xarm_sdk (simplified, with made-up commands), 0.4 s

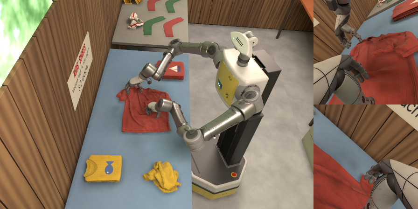R 624 -349 95, -1 0 -100, 98 -20 -1, 74, tips 11 6 134, 25 97 135, 6 95 135, -11 96 132. L 540 -125 76, 0 0 -100, -41 91 0, 45, tips 14 -22 134, 24 -82 135, 6 -84 135, -11 -82 131. Base. Camera 946 1076 1590, -22 -63 -74, -96 29 4
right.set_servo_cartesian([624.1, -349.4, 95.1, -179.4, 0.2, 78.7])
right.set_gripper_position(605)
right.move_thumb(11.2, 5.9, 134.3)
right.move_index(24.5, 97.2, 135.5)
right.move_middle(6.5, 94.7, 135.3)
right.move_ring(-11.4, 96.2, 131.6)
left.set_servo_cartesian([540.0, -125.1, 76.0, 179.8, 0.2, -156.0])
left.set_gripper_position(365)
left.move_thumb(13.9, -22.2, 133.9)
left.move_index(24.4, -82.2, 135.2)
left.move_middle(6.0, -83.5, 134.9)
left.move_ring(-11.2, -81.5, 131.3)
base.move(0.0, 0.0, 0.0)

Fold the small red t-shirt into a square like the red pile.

right.set_servo_cartesian([669.8, -286.1, 100.0, -179.5, -0.1, 83.5])
right.set_gripper_position(444)
right.move_thumb(12.6, 16.8, 134.2)
right.move_index(24.5, 88.7, 135.5)
right.move_middle(6.8, 85.8, 135.4)
right.move_ring(-11.4, 85.1, 131.6)
left.set_servo_cartesian([515.9, -96.2, 79.2, 179.8, 0.1, -147.1])
left.set_gripper_position(307)
left.move_thumb(14.1, -24.4, 133.8)
left.move_index(24.5, -77.7, 135.2)
left.move_middle(6.5, -77.8, 134.9)
left.move_ring(-11.2, -77.9, 131.3)
